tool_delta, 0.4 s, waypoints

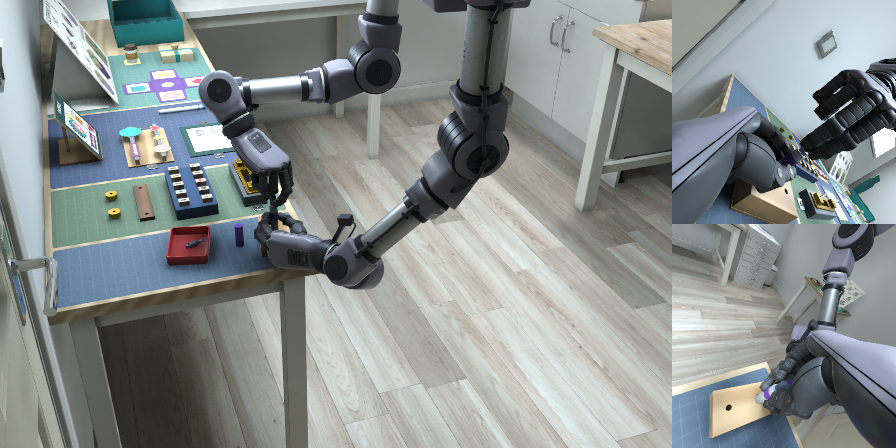R -119 732 1271, 0 100 0, 84 1 -55, 14, tips 15 32 124, 22 61 125, 5 62 126, -11 40 66, -27 38 59. L -116 779 1264, -34 0 94, 94 0 34, 10, tips 15 -35 124, 21 -59 126, 5 -59 125, -12 -43 55, -28 -40 51. Base. Camera 854, 0 53 85, 100 -1 0

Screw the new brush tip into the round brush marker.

R501500500499501501492t500506500i500495500m500498500r500500500l500500500 L499500500500500500490t502474489i499515495m500512495r500500500l500500500
